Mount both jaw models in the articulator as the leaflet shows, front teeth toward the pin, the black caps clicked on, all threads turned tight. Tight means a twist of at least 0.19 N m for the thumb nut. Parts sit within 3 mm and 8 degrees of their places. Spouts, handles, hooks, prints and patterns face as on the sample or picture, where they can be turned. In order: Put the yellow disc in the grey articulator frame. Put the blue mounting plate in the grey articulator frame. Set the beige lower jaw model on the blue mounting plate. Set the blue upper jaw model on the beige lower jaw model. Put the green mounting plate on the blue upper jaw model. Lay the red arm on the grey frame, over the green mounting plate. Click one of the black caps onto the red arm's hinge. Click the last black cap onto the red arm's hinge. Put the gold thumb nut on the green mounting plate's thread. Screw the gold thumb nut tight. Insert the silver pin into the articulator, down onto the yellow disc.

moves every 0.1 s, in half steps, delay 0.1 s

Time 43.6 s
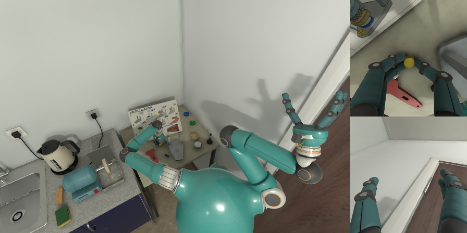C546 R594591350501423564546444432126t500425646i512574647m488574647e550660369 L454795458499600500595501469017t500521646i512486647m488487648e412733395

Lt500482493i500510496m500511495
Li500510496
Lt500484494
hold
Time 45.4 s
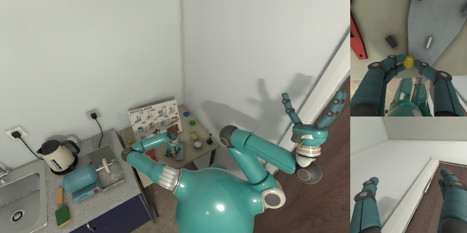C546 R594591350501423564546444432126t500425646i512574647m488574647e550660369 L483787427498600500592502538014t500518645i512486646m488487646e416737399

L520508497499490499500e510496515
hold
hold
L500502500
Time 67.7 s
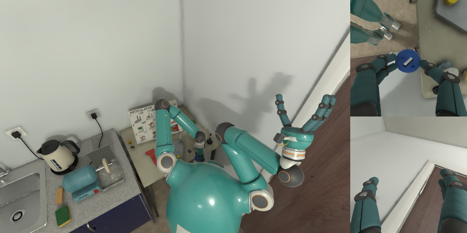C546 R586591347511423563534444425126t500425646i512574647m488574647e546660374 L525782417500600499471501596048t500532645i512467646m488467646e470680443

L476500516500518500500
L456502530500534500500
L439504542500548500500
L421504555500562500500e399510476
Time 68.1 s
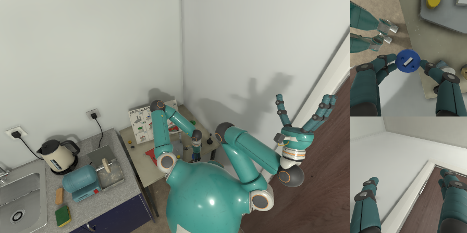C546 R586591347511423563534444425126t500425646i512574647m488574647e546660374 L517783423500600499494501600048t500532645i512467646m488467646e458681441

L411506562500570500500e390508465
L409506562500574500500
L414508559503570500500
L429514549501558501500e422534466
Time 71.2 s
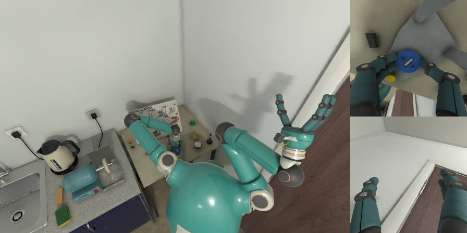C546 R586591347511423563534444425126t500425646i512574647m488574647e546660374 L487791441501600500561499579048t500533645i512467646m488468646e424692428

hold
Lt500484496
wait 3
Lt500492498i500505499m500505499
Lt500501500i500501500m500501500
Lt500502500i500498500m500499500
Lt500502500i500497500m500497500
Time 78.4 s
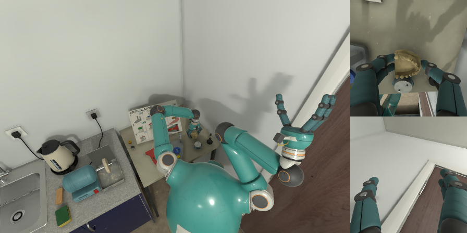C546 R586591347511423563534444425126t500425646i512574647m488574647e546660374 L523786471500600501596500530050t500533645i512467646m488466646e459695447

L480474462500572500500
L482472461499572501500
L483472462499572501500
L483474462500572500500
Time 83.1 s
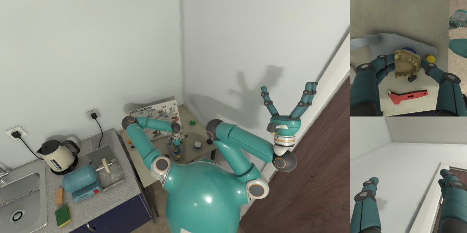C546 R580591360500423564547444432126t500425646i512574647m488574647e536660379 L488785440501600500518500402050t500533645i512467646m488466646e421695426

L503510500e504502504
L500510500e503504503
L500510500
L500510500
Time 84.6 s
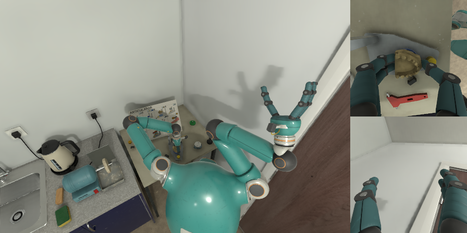C546 R580591360500423564547444432126t500425646i512574647m488574647e536660379 L488787440501600500519500402051t500535646i512466646m488465647e422695427

Lt500503500i500496500m500496500
Lt500506500i500495500m500495500
Lm500496500
Li500497500m500498500
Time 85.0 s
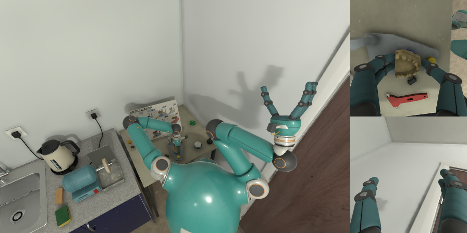C546 R580591360500423564547444432126t500425646i512574647m488574647e536660379 L488787440501600500519500402059t500538646i512462646m488461647e422695427

hold
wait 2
L500492500
L500482500
L501468499
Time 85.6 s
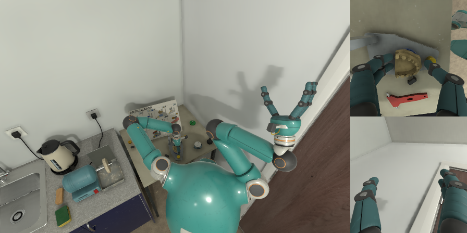C546 R580591360500423564547444432126t500425646i512574647m488574647e536660379 L488786440501600500519500402065t500542645i512460646m488460647e421694426

L507460498500496500500t500501500i500498500m500498500
L523458499500486500500
L541460500500474500500
L565474504500456500500t500501500
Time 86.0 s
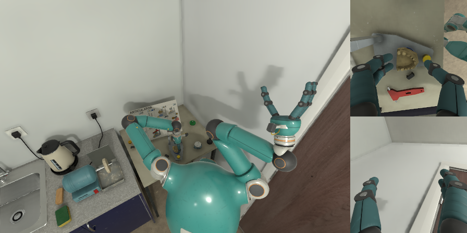C546 R580591360500423564547444432126t500425646i512574647m488574647e536660379 L490779439501600500523500403066t500542645i512459646m488459647e422692425

L585490509500442500500e579484541
L600502517500434500500
L604506526500428500500
L597510534499430499500
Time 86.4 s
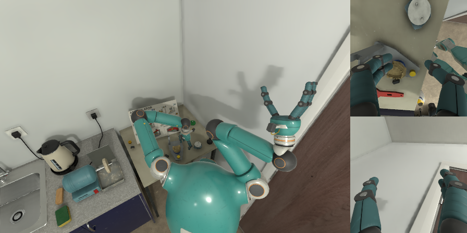C546 R580591360500423564547444432126t500425646i512574647m488574647e536660379 L507776441500600500559500419068t500543645i512458646m488458647e437689433

L586514537500436500500
L566518535500450500500
L546518527501464499500
L526516516501478499500
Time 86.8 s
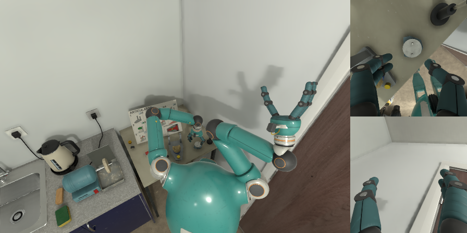C546 R580591360500423564547444432126t500425646i512574647m488574647e536660379 L526779449500600500590500456068t500543645i512458646m488458647e458693440

L510512507
hold
hold
L500500500500500500500
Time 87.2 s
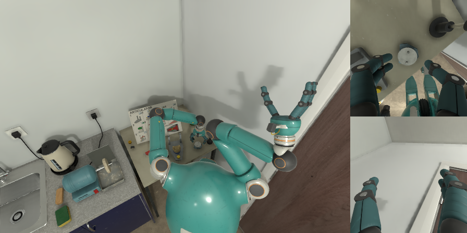C546 R580591360500423564547444432126t500425646i512574647m488574647e536660379 L529781451500600500593500462068t500543645i512458646m488458647e460694440

hold
hold
L500506500500502500500
L501514499500506500500e504502501
L501524499500510500500e509508503
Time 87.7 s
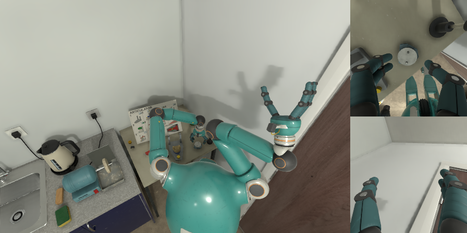C546 R580591360500423564547444432126t500425646i512574647m488574647e536660379 L529782451500600500592500462068t500543645i512458646m488458647e461695441

L501530499500510500500
L501530499500506500500
L501530499500504500500
L500524500
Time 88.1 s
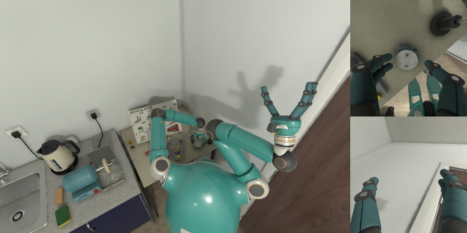C546 R580591360500423564547444432126t500425646i512574647m488574647e536660379 L529787450500600500590500457068t500543645i512458646m488458647e462697441

L500522500
L500516500
L500510500
hold
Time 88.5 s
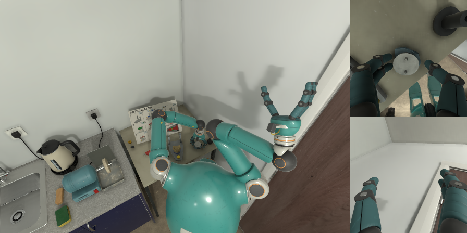C546 R580591360500423564547444432126t500425646i512574647m488574647e536660379 L529792450500600500590500456068t500543645i512458646m488458647e463700442

hold
Lt500496500i500504500m500504500
Lt500495500i500505500m500505500
Lt500495500i500505500m500505500
Lt500495500i500505500m500505500
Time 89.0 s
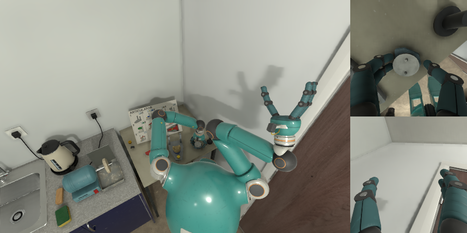C546 R580591360500423564547444432126t500425646i512574647m488574647e536660379 L529792450500600500590500456061t500540646i512461646m488461647e463700442

Lt500495500i500505500m500505500
Lt500495500i500505500m500505500
Lt500499500i500505500m500505500
Lt500492498i500505499m500505499
Lt500483496i500511498m500511498
Lt500476493i500516496m500516496
Lt500477494
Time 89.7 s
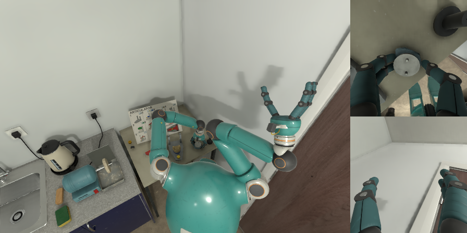C546 R580591360500423564547444432126t500425646i512574647m488574647e536660379 L529792450500600500590500456052t500535645i512466646m488466647e463700442

Lt500477494i500518496m500518496
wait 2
L499492499
L493480499500504500500
L477460495500514500500
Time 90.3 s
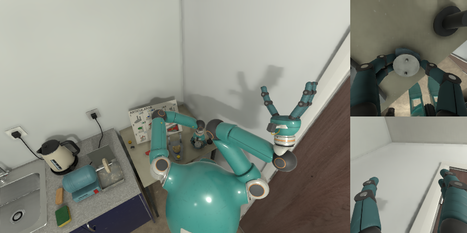C546 R580591360500423564547444432126t500425646i512574647m488574647e536660379 L529792450500600500590500456050t500534645i512467646m488466646e462700442

L460444490500526500500
L437432482500540500500
L419428479500552500500
L407438476500560500500e400462458
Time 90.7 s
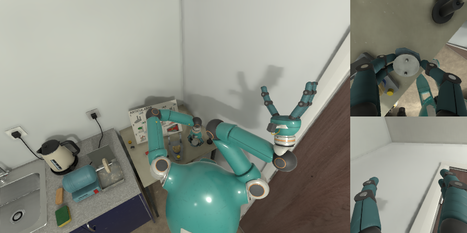C546 R580591360500423564547444432126t500425646i512574647m488574647e536660379 L519779448500600501577500436050t500534645i512467646m488466646e447691437

L403456475499564501500e401474454
L403478475499562501500e405490452
L409498477499560501500e412502453
L424510481499550501500
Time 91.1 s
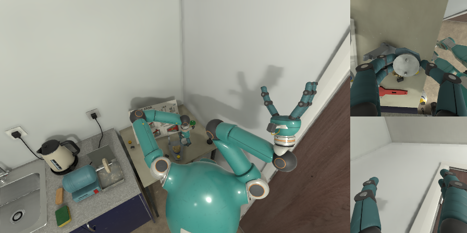C546 R580591360500423564547444432126t500425646i512574647m488574647e536660379 L498771442501600500541500409050t500534645i512467646m488466646e426688427

L446518485499536501500
L467518491500522500500
L484514496500510500500
hold
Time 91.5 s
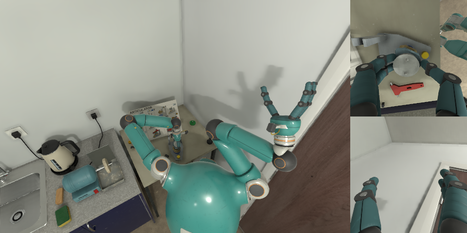C546 R580591360500423564547444432126t500425646i512574647m488574647e536660379 L488774440501600500519500402050t500534645i512467646m488466646e419690423

hold
hold
L501502501
L501506501
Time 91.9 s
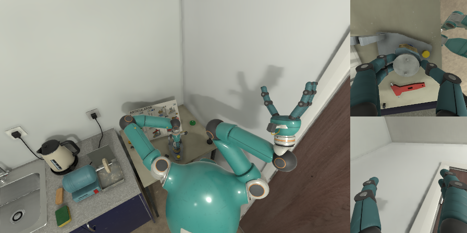C546 R580591360500423564547444432126t500425646i512574647m488574647e536660379 L488775440501600500518500402050t500534645i512467646m488466646e419690423

L501510499500502500500
L501510499
L501510499
L500510500
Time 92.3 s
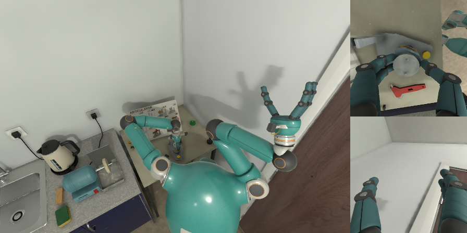C546 R580591360500423564547444432126t500425646i512574647m488574647e536660379 L488777440501600500517500401050t500534645i512467646m488466646e419691423

L500508500
L500506500
L500500500
hold
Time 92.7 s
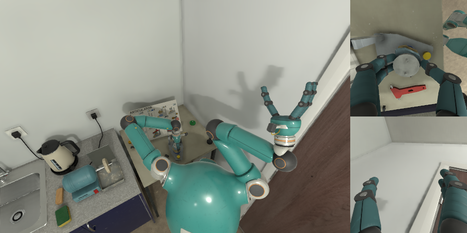C546 R580591360500423564547444432126t500425646i512574647m488574647e536660379 L488778440501600500517500401050t500534645i512467646m488466646e420692424

hold
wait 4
L499500499
hold
hold
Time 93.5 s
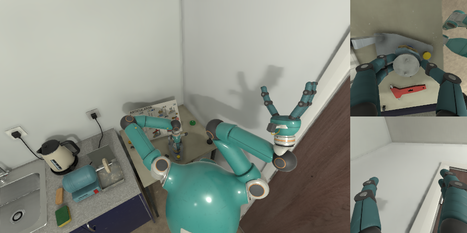C546 R580591360500423564547444432126t500425646i512574647m488574647e536660379 L488778440501600500517500401050t500534645i512467646m488466646e419692424

hold
Lt500489498i500509499m500509499
Lt500501500i500501500m500501500
Lt500501500i500499500m500499500
Lt500502500i500497500m500497500
Lt500503500i500496500m500496500
Lt500506500i500493500m500493500
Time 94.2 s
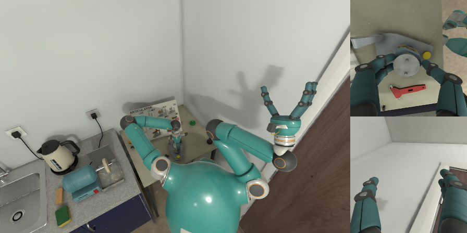C546 R580591360500423564547444432126t500425646i512574647m488574647e536660379 L488777439501600500517500401056t500537645i512464646m488463647e419692423

Lt500506500
Lm500496500
hold
hold
hold
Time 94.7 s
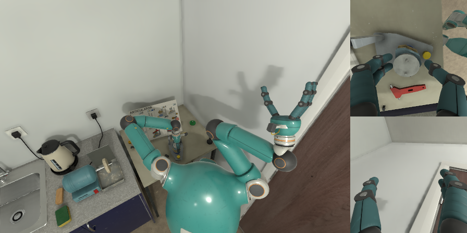C546 R580591360500423564547444432126t500425646i512574647m488574647e536660379 L488778439501600500517500401067t500543645i512458646m488458647e419692423

hold
L500482500
L500464500t500499500
L500446500t500495500i500504500m500504500
L499438499t500498500i500502500m500502500
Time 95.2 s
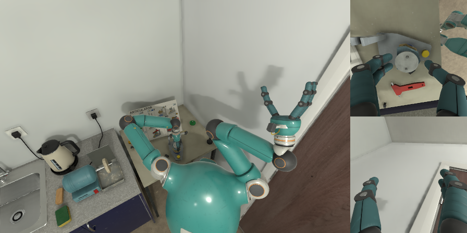C546 R580591360500423564547444432126t500425646i512574647m488574647e536660379 L488772439501600500517500401067t500543645i512458646m488458647e419690422

L500446500t500494500i500505500m500505500
L500462500t500501500i500499500m500501500
L500480500i500499500m500499500
hold
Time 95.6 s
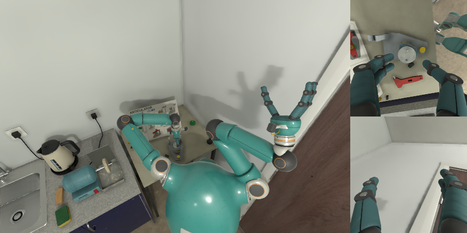C546 R580591360500423564547444432126t500425646i512574647m488574647e536660379 L488762439501600500517500401060t500539645i512461646m488461647e417687419

Lm500499500
hold
B501500499
B508498489
B520495472
B531491456
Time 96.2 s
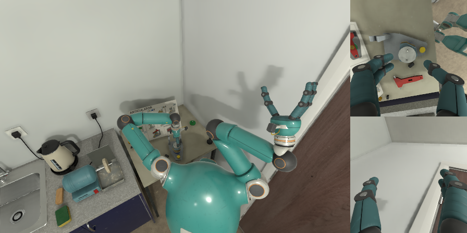C546 R580591360500423564546444432126t500425646i512574647m488574647e537660380 L489762440501600500516500401063t500541645i512460646m488460647e418686421

B537489448
B535490452
B525494465
B510497484
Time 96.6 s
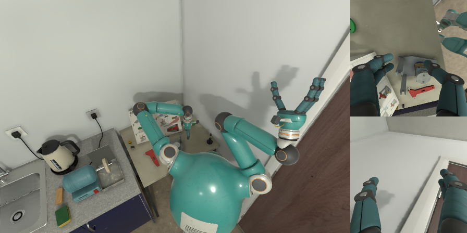C546 R592591368510423563536443426126t500425646i512574647m488574647e552660392 L513762460500600499501499400064t500541645i512460646m488460647e441686452

hold
hold
hold
hold
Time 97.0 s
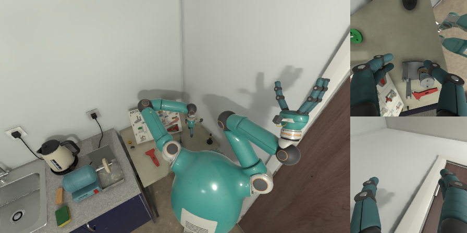C546 R591591364511423563534444425126t500425646i512574647m488574647e552660392 L515762459501600500499500400064t500541645i512460646m488460647e442686452

hold
L500498500
hold
hold
